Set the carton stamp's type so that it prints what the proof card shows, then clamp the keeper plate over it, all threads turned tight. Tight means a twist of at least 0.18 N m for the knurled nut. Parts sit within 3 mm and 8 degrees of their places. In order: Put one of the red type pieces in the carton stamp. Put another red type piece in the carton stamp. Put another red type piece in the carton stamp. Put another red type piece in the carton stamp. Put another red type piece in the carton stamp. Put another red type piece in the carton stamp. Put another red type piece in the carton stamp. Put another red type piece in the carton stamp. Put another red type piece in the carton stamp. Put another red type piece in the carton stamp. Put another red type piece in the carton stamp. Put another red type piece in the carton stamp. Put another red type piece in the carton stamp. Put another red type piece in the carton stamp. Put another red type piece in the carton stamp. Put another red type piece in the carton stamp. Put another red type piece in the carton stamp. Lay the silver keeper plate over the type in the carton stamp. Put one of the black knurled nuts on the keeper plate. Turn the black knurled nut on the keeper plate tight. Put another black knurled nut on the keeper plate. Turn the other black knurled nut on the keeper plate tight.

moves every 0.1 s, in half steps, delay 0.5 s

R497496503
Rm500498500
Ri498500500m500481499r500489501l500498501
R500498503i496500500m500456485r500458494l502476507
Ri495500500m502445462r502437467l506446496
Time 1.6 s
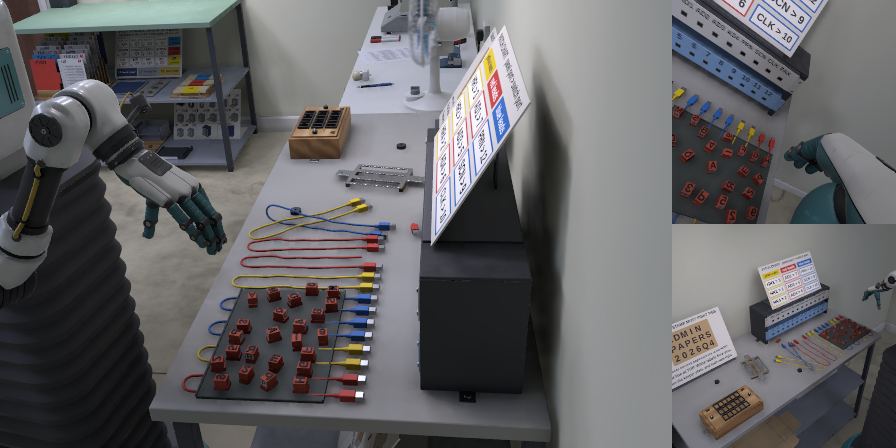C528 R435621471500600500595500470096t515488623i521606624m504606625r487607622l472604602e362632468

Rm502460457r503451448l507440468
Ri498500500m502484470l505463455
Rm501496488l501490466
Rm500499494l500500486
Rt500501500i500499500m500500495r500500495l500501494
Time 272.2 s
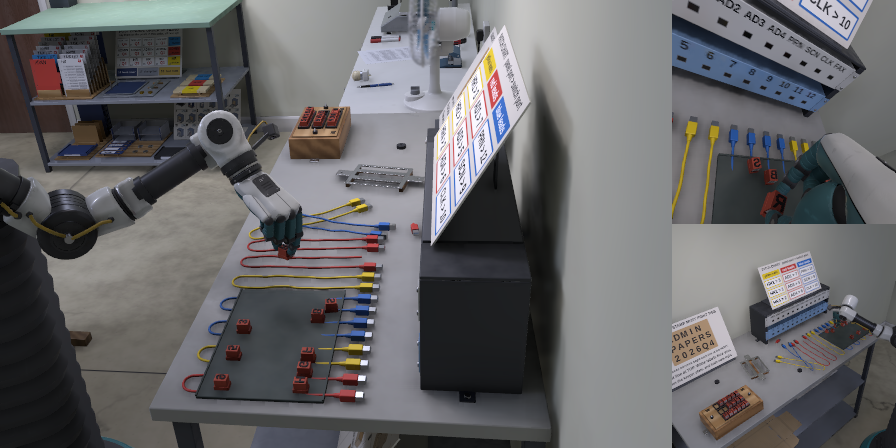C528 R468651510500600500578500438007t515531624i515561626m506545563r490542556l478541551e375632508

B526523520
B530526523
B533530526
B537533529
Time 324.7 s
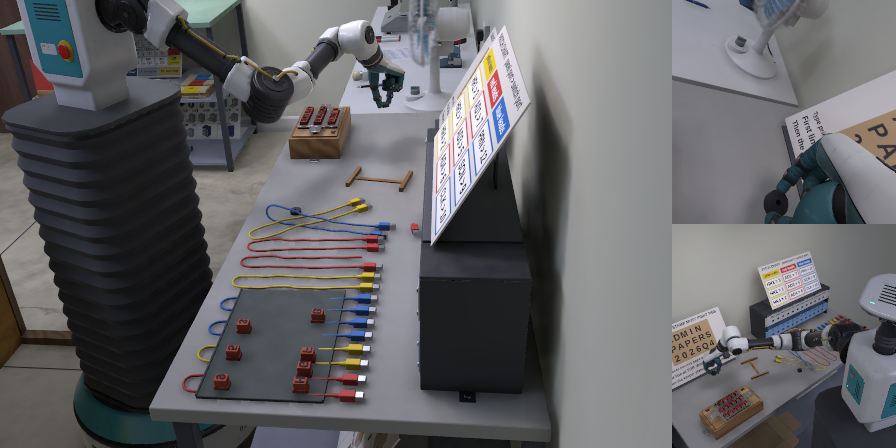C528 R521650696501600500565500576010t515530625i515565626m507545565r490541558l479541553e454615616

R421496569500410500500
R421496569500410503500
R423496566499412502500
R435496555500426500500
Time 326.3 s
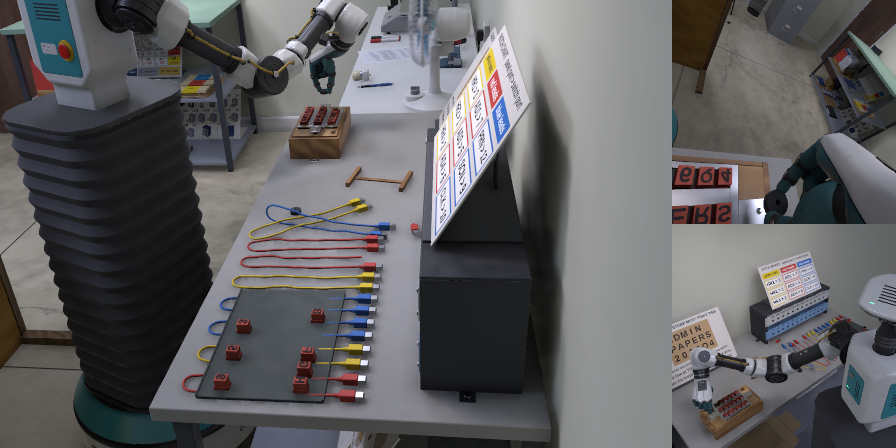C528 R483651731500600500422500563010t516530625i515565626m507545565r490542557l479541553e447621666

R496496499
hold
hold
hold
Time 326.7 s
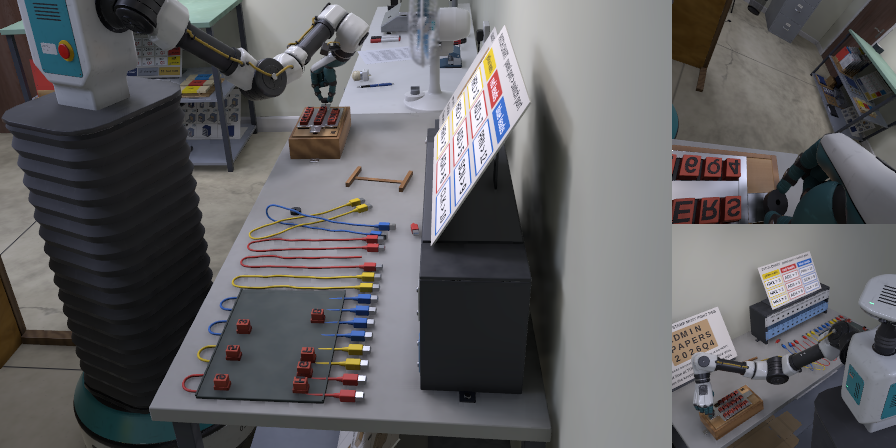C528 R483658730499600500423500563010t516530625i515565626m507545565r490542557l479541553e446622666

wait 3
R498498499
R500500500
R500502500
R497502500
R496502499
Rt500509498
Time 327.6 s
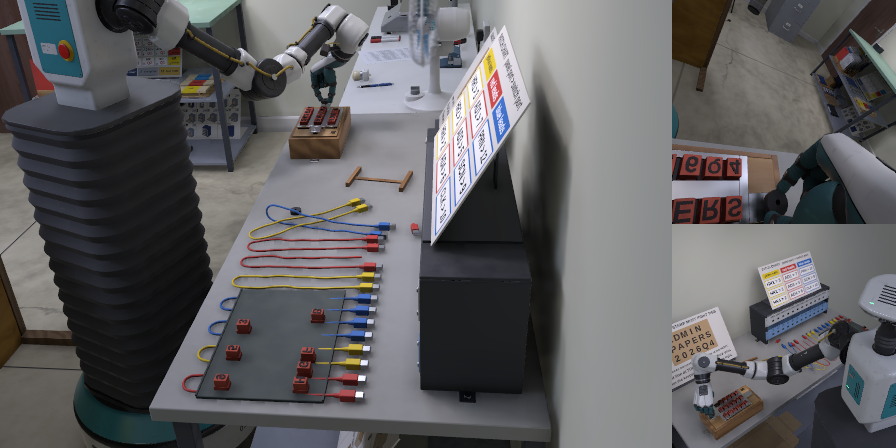C528 R483658730500600500423500563010t516530625i515565626m507545565r490542557l479541553e446622666

hold
hold
hold
hold
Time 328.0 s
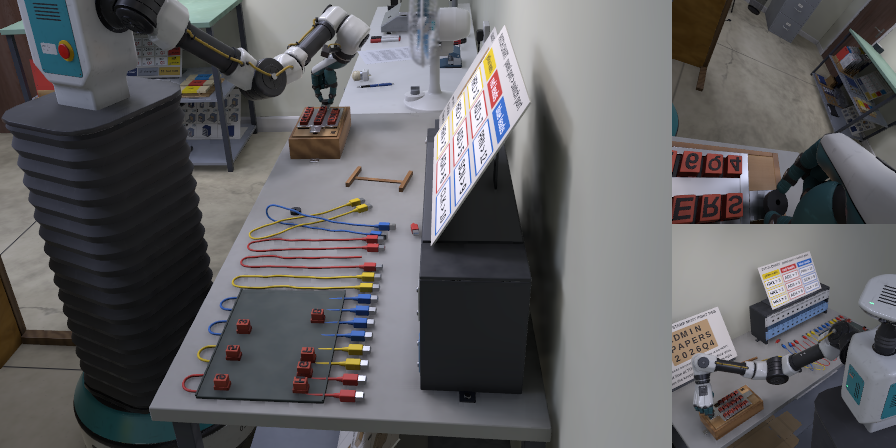C528 R483658731500600500422500563010t516530625i515565626m507545565r490542557l479541553e446622666

hold
R497498497
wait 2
Rt501504499i501495499
Rt501500500i500499500
Rt500498500i500502500
Rt500496500i500504500
Rt500493500i500506499m500500502r500500502l500500502
Rt500495500i500504499m500498504l500499502
Ri500501500m500500506r500498506l501497503
Ri500499500m500500506l501498503
Rm500500505r500500504l501499503
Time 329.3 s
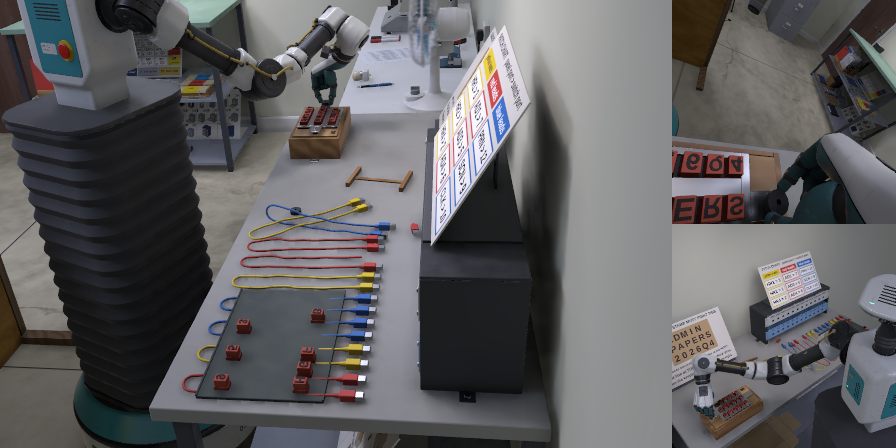C528 R483659730500600500423500563012t515529625i515567626m507545565r490542557l479541553e446622666

R497498500r500500502l500500502
R497500500r500500502l500500502
hold
R496498499l500500501
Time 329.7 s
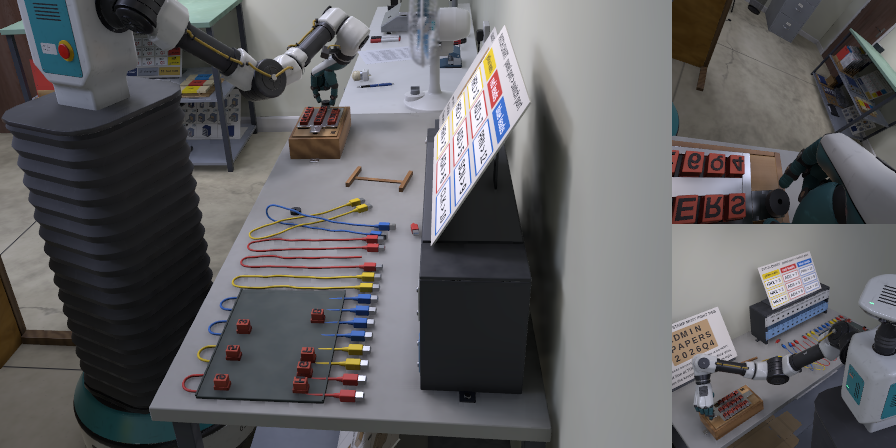C528 R483659730500600500423500563019t515523625i515571626m507544571r490540563l479539556e446622666

Rr500500501
hold
Rt500506500i500495500
hold
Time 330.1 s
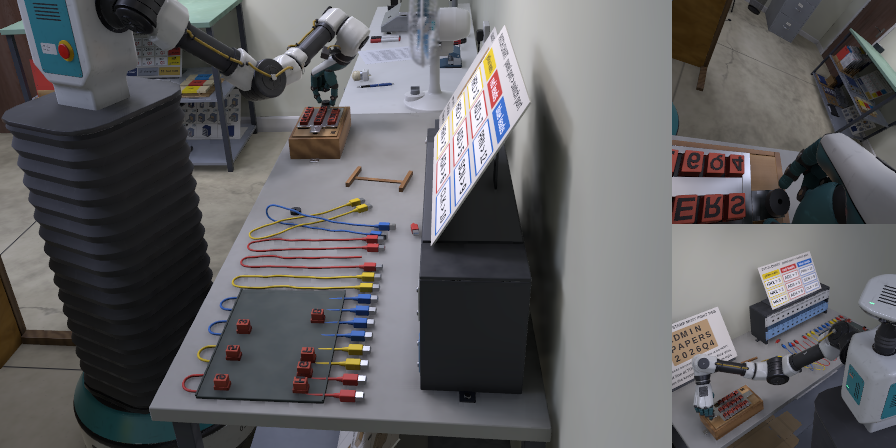C528 R483660730500600500423500563018t515523625i515570625m507543574r490540565l479539559e446622666

R498496499t500506500i500495500
Rt500505500i500495500
R498496499500502500500t500502500i500499500
Rt501505498i501494498r500500499
R497496497500504500500t501510497i502488497m500500497r500500497l501501498
R497496497500520500500t501514495i502484495
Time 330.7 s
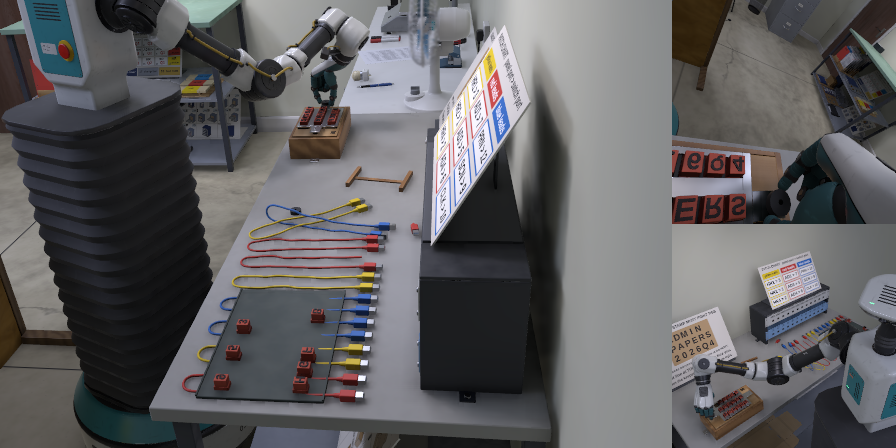C528 R483660730500600500423500563013t515527625i515567626m507543574r490540566l478539559e446622666

R498496499501542498500t501513496m500500497r500500497l501501497
R498496499501570498500t502514496m500500497r500500497
R498496499500590500500m500500497l500500498
R498496499500600500500m500500497r500500497l500500498
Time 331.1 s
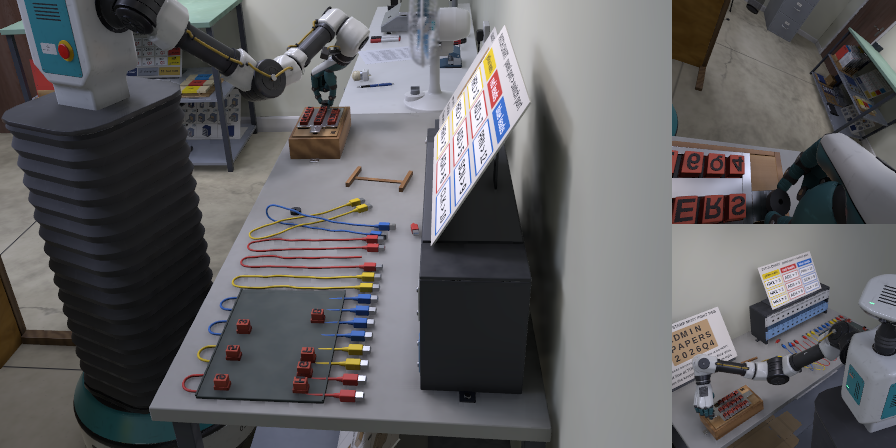C528 R483660730499600500423499564009t515530624i515566626m507543574r490540565l478539559e446622666

R498496499500602500500
R498496499501604498500t501513496m500500497r500501497l500501498
R498496499500604497500
R498496499498604499500m500500497r500501498l500501498
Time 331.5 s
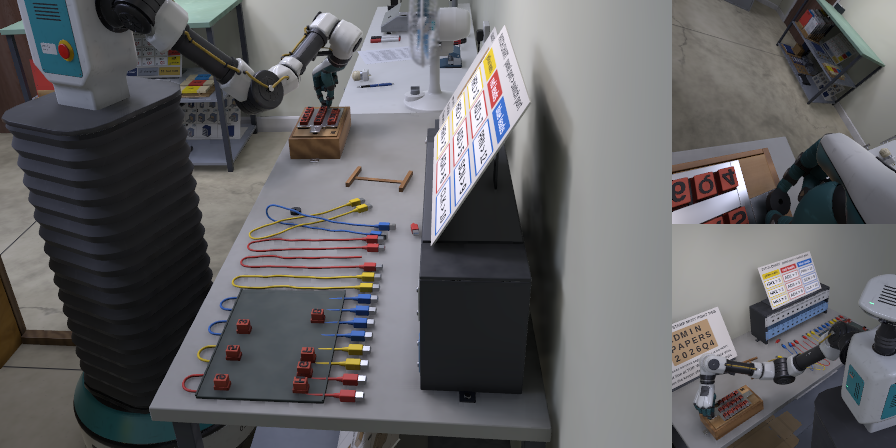C528 R483660730500600500450500587008t515531624i515565625m507544569r490540562l479540556e444627658

R498496499498604499500
R500496497498602499500m500501498r500501498l500501498
R500496497498602499500
R500496497498604499500
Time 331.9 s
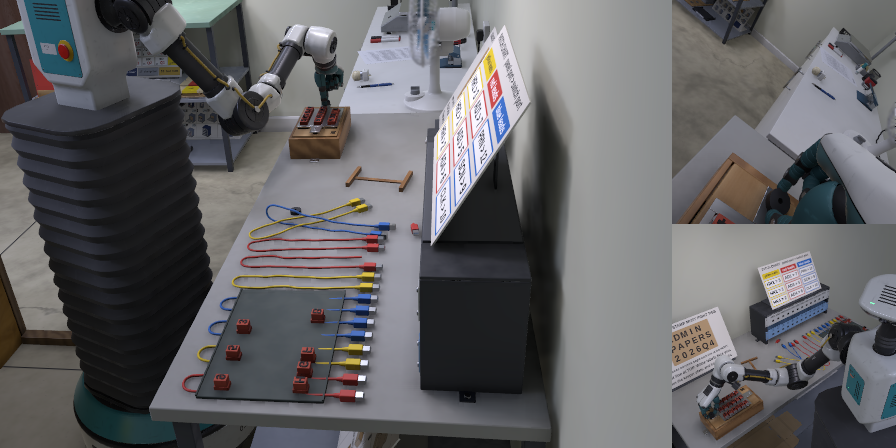C528 R483660730499600500520500598008t515531624i515565625m507544566r490541558l479540553e435637648

R500494497497604497500
R500494497497602497500
R498496496498604499500
R498496496498602499500
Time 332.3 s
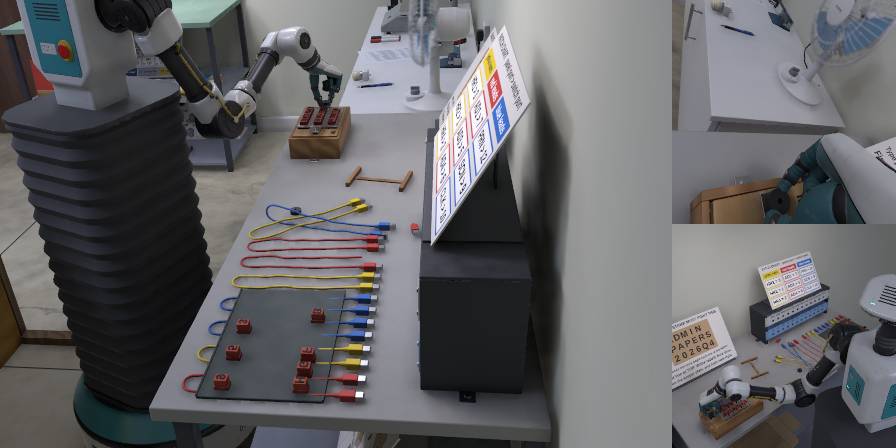C528 R483660731499600501585500553009t516531624i515564625m507545563r490542556l478542551e415643661

R497494497498600499500
R498494496498584499500
R498494496498562499500
R498494496500534500500
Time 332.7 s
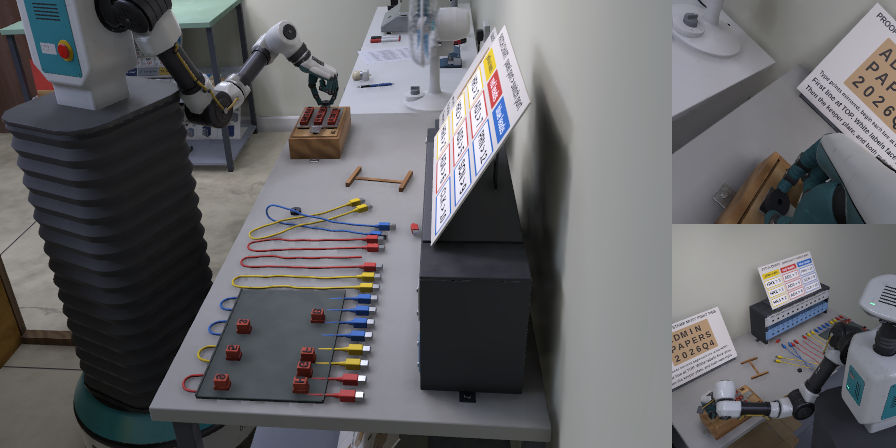C528 R483660731499600501599501483009t516530624i515564625m507545563r490542556l478542551e410638677

hold
hold
hold
R497492497t500508498i501493498
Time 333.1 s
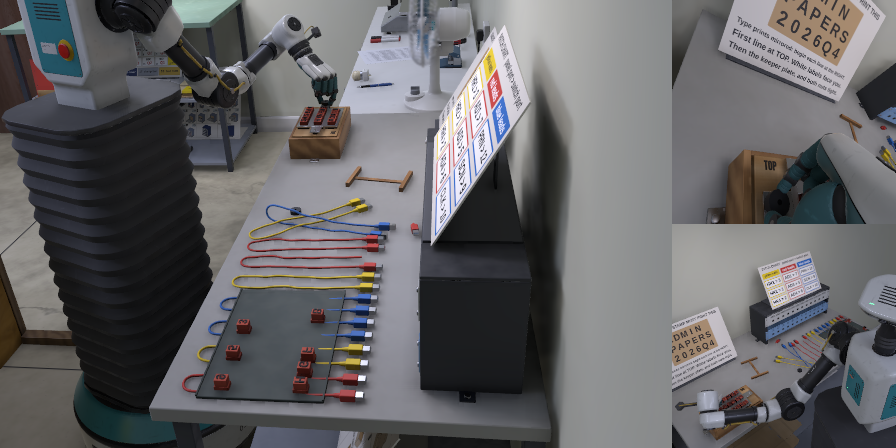C528 R483660731500600500576500435009t516530624i515563625m507545563r490542556l478542551e413631686

R497490497500494500500t499500500i500500501
R497490497500478500500t500498500i500502500
R498492499500456500500t500496500i500504500
R497496500502428501500t500496499i500505499
R497498500502406501500t500497500i500503500
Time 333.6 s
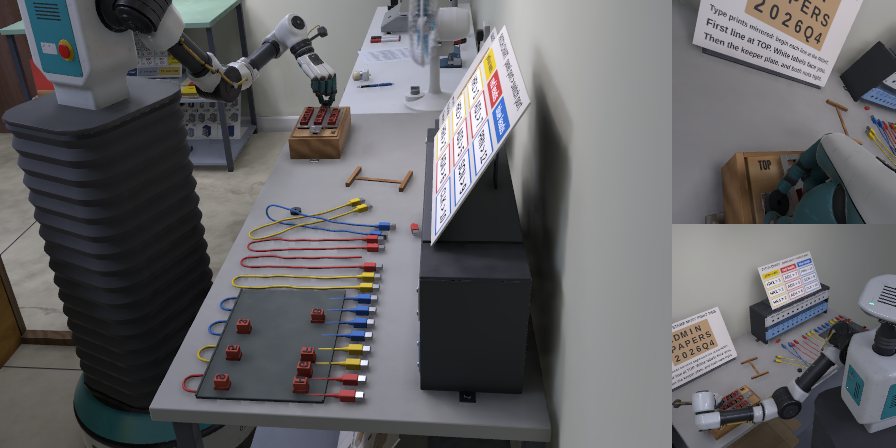C528 R483660731500600500569500427009t516529624i515563625m507545563r490542556l478542551e415628688

R498498499500396500500i500502500m500499504r500498502l500499501
R498496499501396498500t500499500m500499506r500498506l501498505
R498496499501394498500i500501500m499500506r500499505l500499504
R497496500501396498500m499500506r500500503l500500504
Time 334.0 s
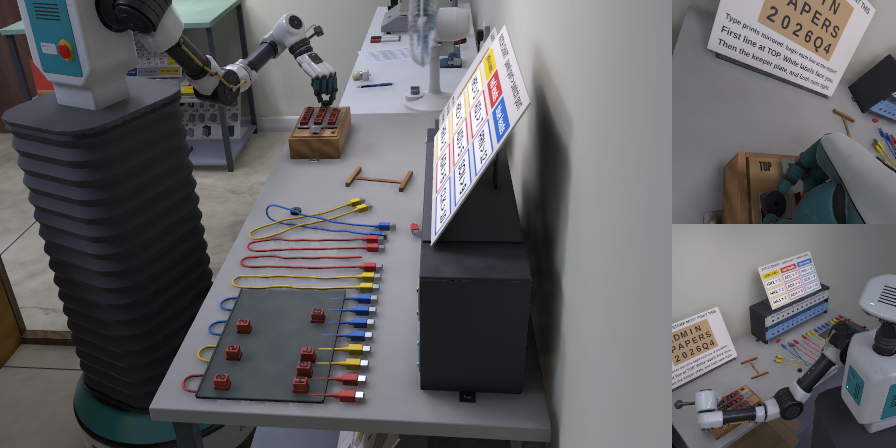C528 R483659730500600499582500443015t516526625i515566625m507545563r490542556l478542551e412633684

R497496500501396498500m500500502r500500502l500499504
R497496500502394501500m500500502
R496496499502394501500m500500502r500500502l501499503
R497496500502396501500r500500502
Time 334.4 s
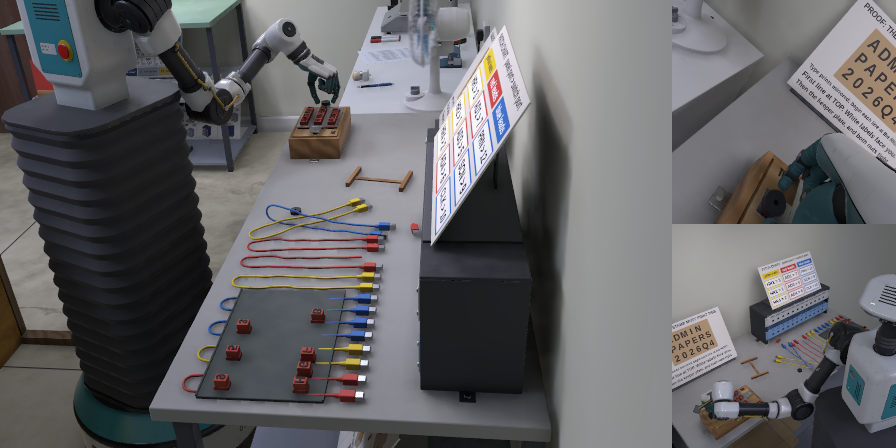C528 R483659730499600500600501502018t516523624i515569625m507544566r491540558l478541552e410640673

R497498500502396501500t499500500m500500502r500500502
R498496499502394501500m500500502r500500502
R498496499500394503500
R498496499500394503500
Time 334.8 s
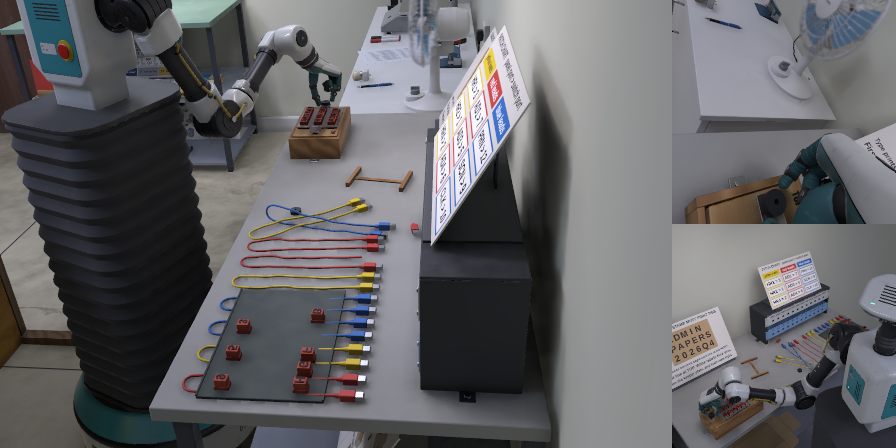C528 R483659730500600499573500569019t516523624i515570625m506544571r490540562l478539558e419643658

R497496500500394503500
R497494500502398501500
R496496502502414501500
R496498499500438500500
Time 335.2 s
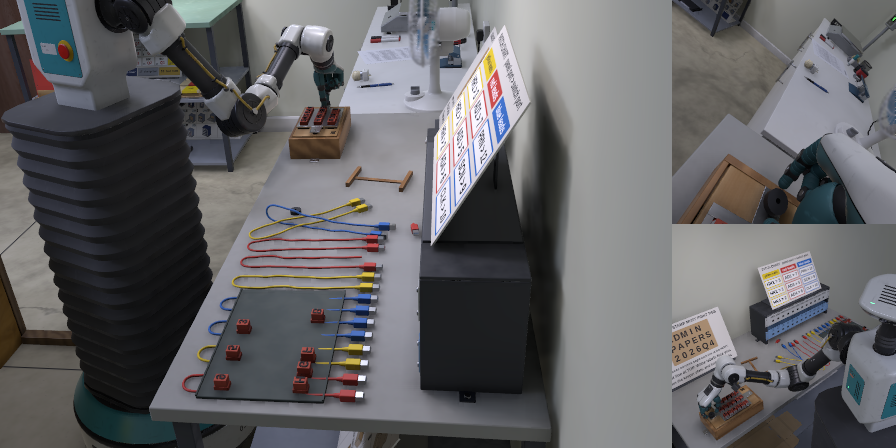C528 R483659730501600500498500600019t515523624i515570625m506543574r491540565l479539559e439634649

R496498499499466502500
hold
R497498497500498500500
hold
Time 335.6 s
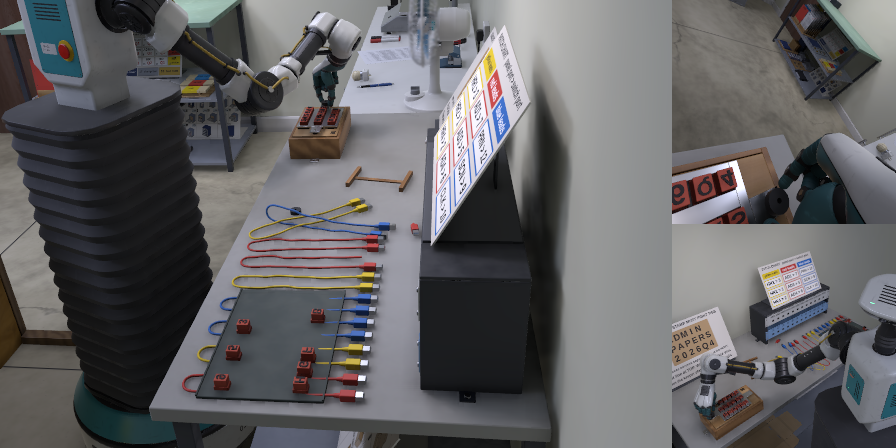C528 R483659730500600500439500579019t515523624i515570625m506543574r491540566l479539559e445626659

hold
Rt500504500i499496500
R499496502
Rt500504500i500496500
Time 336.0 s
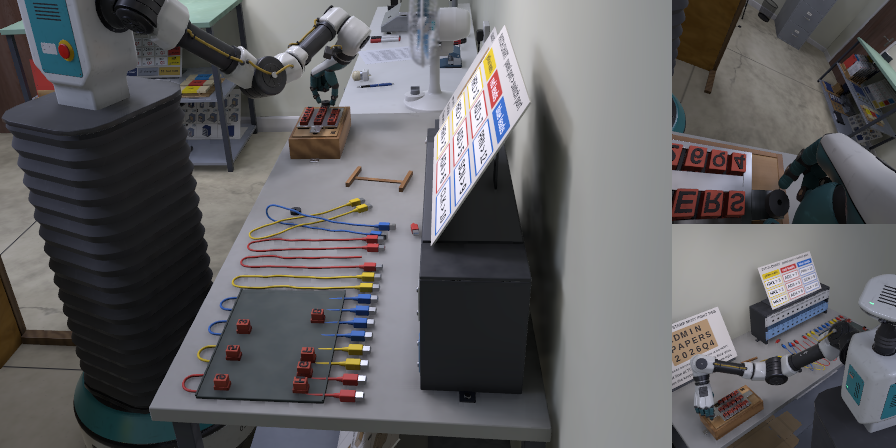C528 R483659730499600500419499558019t515523624i515570625m506543574r491540566l479539559e446621668

R498496499500502500500t500504500i500495500
Rt500504500
R497496497500504500500t500504500i500500499
R497496497500522500500t501501500i501496499
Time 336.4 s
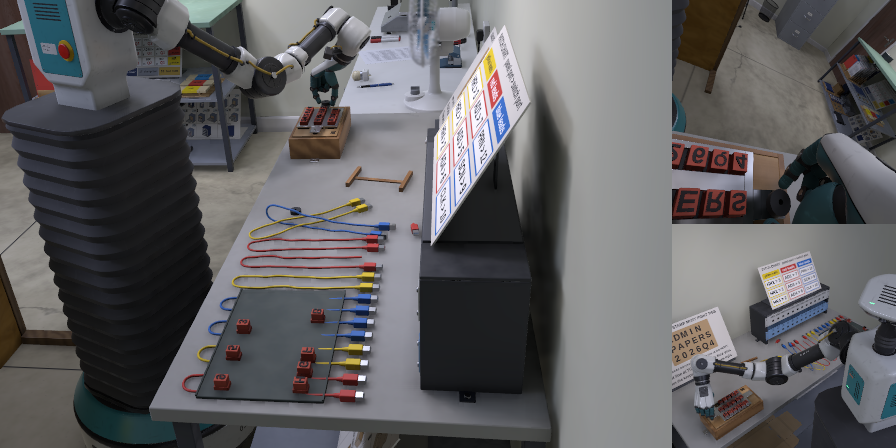C528 R483660730499600500419499558016t515525624i515568625m506543574r491540566l479539559e446621668

R498496499500544500500t501506498i502490498m500500498r499500499l500500499
R497496497498570499500t501511497i502485497m500500497r500500497l500500497
R497496497498592499500t501512497i502485496m500500497r500500497l501500497
R497496497501602498500t502512496i502485495m500500497r500500497
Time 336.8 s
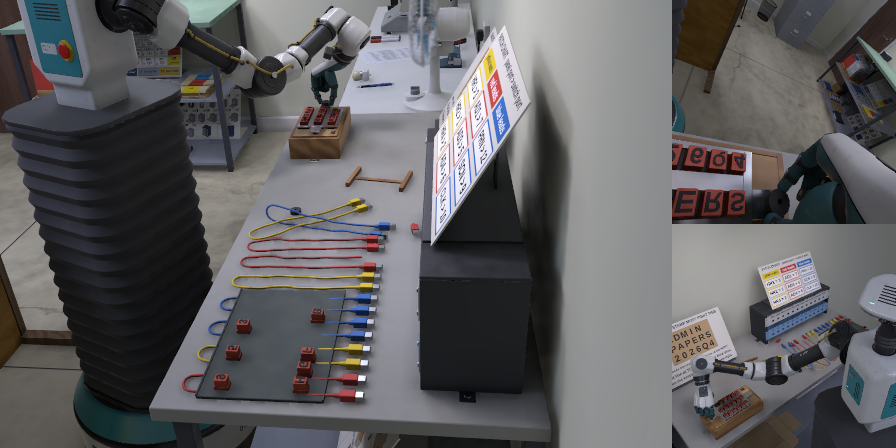C528 R483660730499600500419499559011t515529624i515566626m506543574r491540566l479539559e446621668

R498498499501606498500m500500497r500500497l501501497
R498498499501606498500m500500497
R498496499500606500500m500500497r500500497l500500498
R498496499500606500500m500500497r500501497l500500498
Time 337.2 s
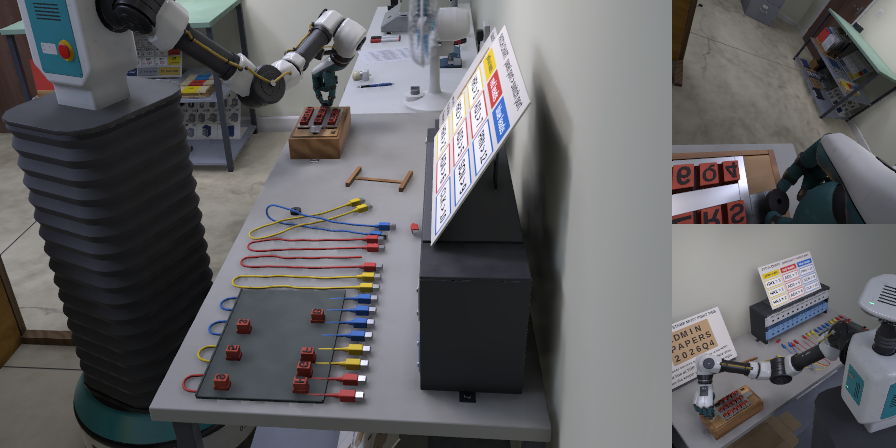C528 R483660730500600499445500584009t514530624i516564626m506543572r490540563l479539558e443629656

R498496499498606499500
R497496497498606499500m500500497l500501498
R497496497498606499500i501487496r499501499
R498496499497606497500
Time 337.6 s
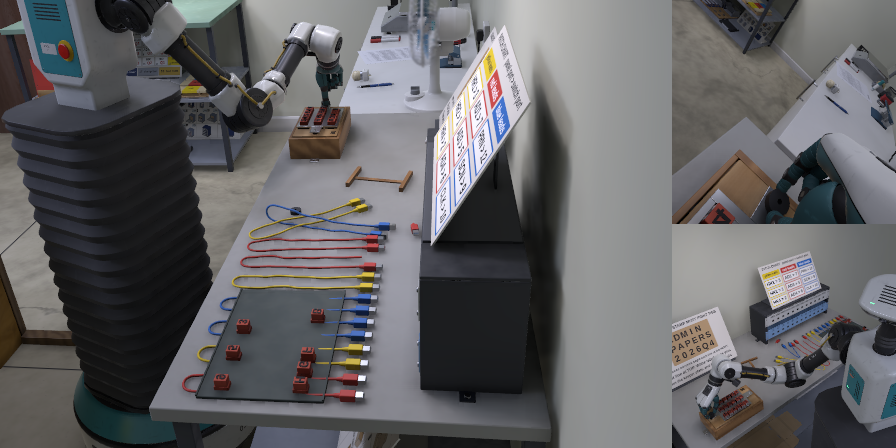C528 R483660730499600500515500599008t515530624i516564625m506544568r491540560l479540554e432638649

R498496499497606497500t502513497m500501499r499501499l500501499
R497496497498604499500t501509498i501491498m500501499r500501499
R497496497498606499500t501505499i501495499r500502499
R498496499497604500500m500500501r500501500l500500501
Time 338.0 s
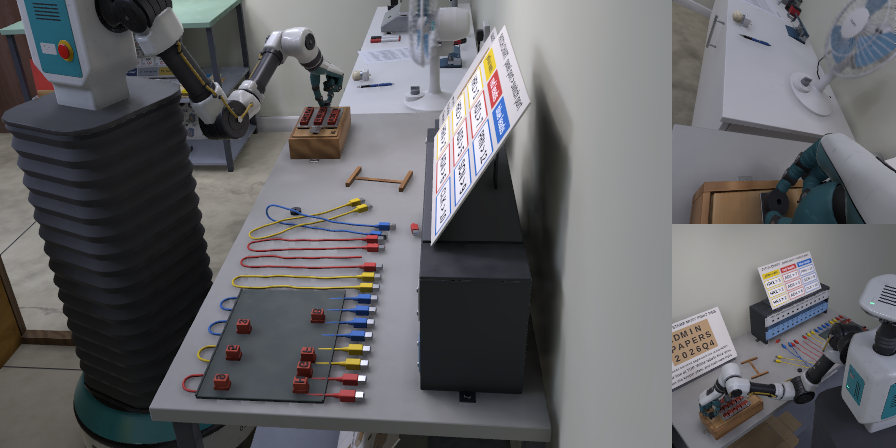C528 R483660730499600501578500563009t515530624i516564625m507544565r491541558l479540552e416643661

R498496499497602500500r500500501
R498496499498584499500t500507498i500494498
R497494497498562499500t501509498i500493498
R497494497500534500500t501507499i500495499r500500499l501500499
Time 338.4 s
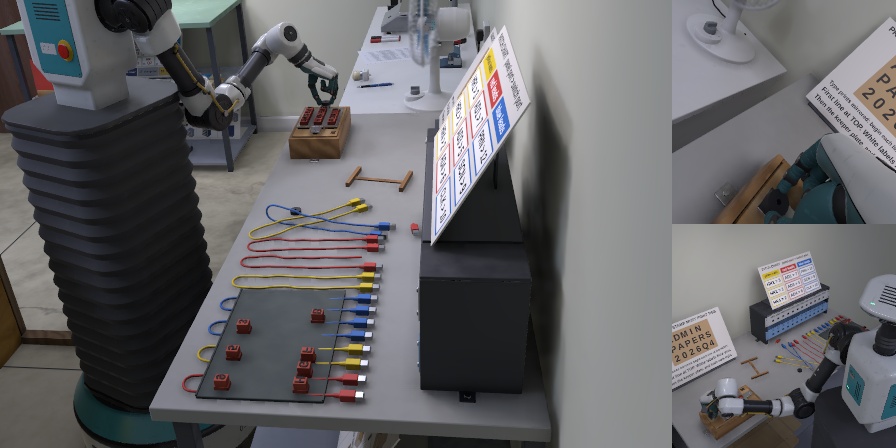C528 R483660730500600501600500503010t516529624i515564625m507544563r490542557l478541551e410640673

Rr500501500l501500500
R497496497500502500500r500500501
Rt501508498r500500501
R498496499t501509497i501493498
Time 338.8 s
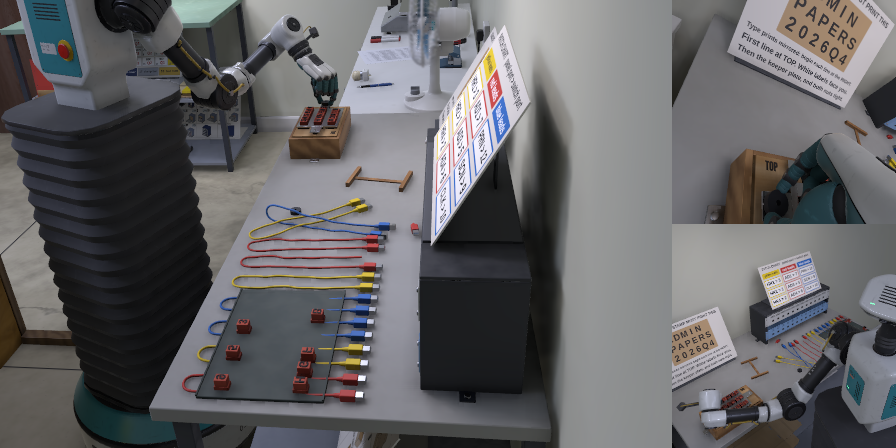C528 R483660730500600500576499435010t515528624i516563625m507544564r490542557l478541552e414629688

R498494499t500505499i500497499r500500499
R498492499t500499500i499500500
R498490499501488498500t500498500i500502500
R498492499501468498500t500496500i500504500
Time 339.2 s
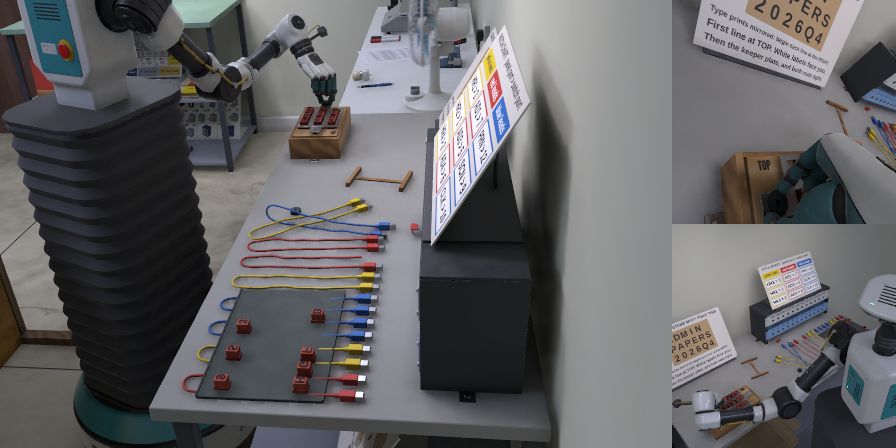C528 R483660730500600500569500428011t516528625i515563625m507544564r490543557l479541552e415628688

R496496499500442500500t500496500i500506500m500500502r500500502l500499502
R497498500500418500500r500500504l500500503
R497498500500402500500t500499500m500499507r500499503l500499503
R497496497500396500500m500499507r500497504
R497496497501394498500m500500506r500499505l500500502
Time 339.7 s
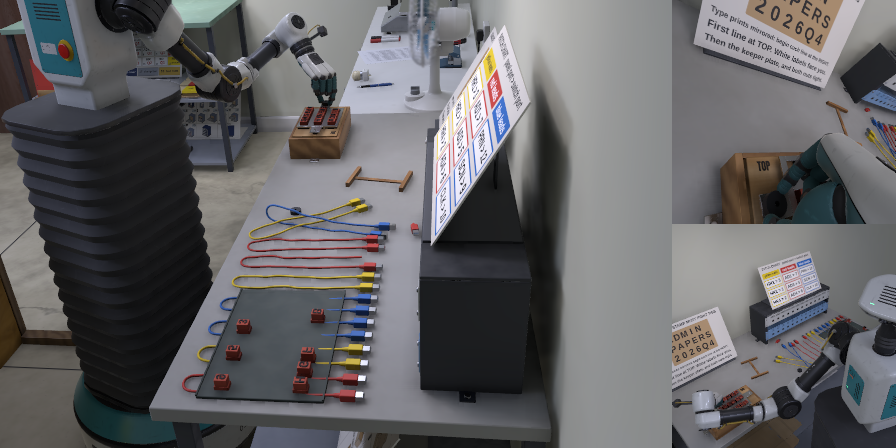C528 R483659730500600500571500429013t515526625i515564625m507544564r490542557l479541552e415629688

R497496500501394498500r500499505l500500502
R497496500501396498500m499500502r500500502
R497496500500394500500r500500501l500500502
R497496500502394501500m500500501
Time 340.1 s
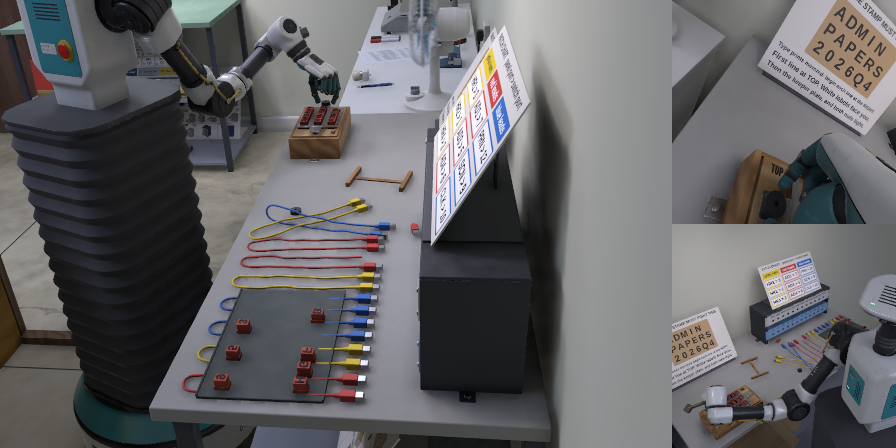C528 R483659730500600500597500474019t515523624i515570625m507544567r490542560l478541555e410637679

R497496500502394501500l500500501
R497496500502394501500l501499501
R497496500500396503500
R498496499500396503500
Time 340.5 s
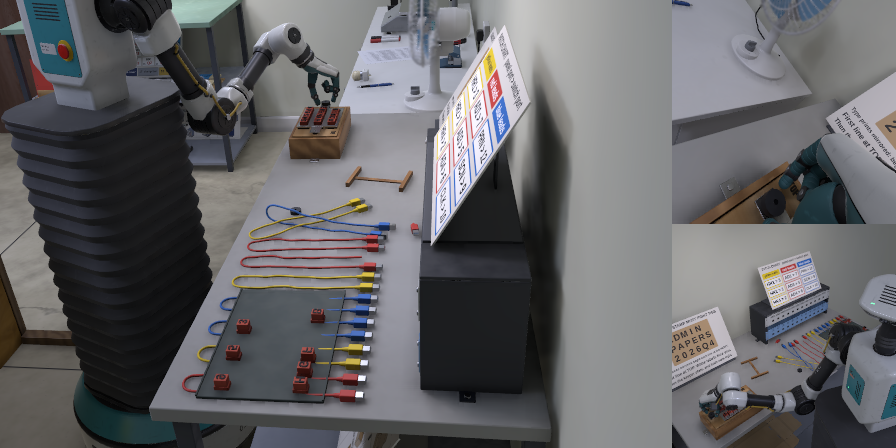C528 R483659730501600500584500554019t515523624i515570625m506543574r490540566l478540557e417643660

R498496499500394503500
R498496499500394503500
R497496500502394501500
R497496500502406501500
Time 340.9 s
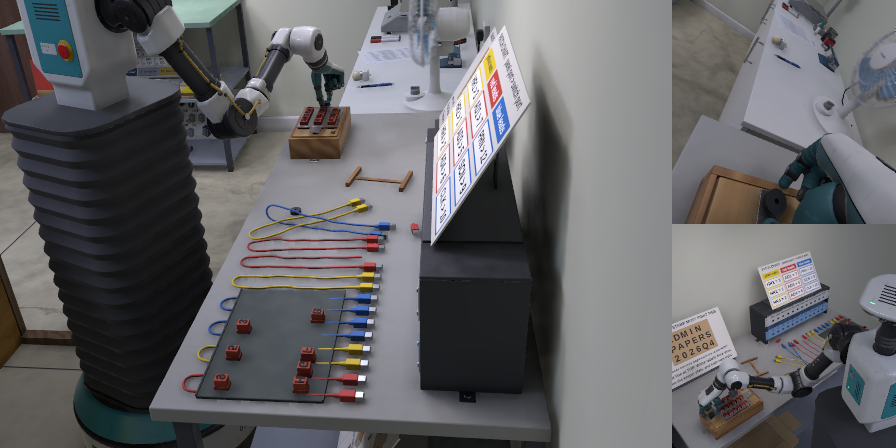C528 R483659730501600500526500597019t515523624i515570625m506543574r490540566l479540559e433638649

R497498500502424501500
R496498499499452502500
R496498499500478500500
hold
